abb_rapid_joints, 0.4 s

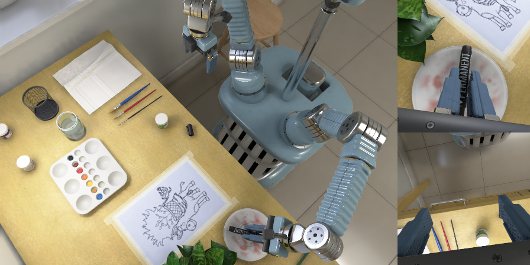R joints -29 0 6 76 -18 114 29, 339 -174 179, 0 0 -100, 0 100 0, 94. L joints -1 16 -21 73 29 77 98, 574 304 54, 37 -57 -73, -84 -54 0, 15. Torso joints 223. Camera 765 296 1024, -27 -30 -91, -75 66 0
T_ROB_R: MoveAbsJ [-28.7,0.4,6.4,76.4,-17.9,114.0,29.3], vmax, fine, tool0;
T_ROB_R: g_MoveTo 94.0;
T_ROB_L: MoveAbsJ [-1.4,16.4,-21.1,72.8,29.2,76.6,97.7], vmax, fine, tool0;
T_ROB_L: g_MoveTo 15.4;
Set_torso [223.1];

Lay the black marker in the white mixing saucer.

T_ROB_L: MoveAbsJ [-1.3,15.9,-21.0,76.3,29.5,74.0,96.0], vmax, fine, tool0;
T_ROB_L: g_MoveTo 10.0;
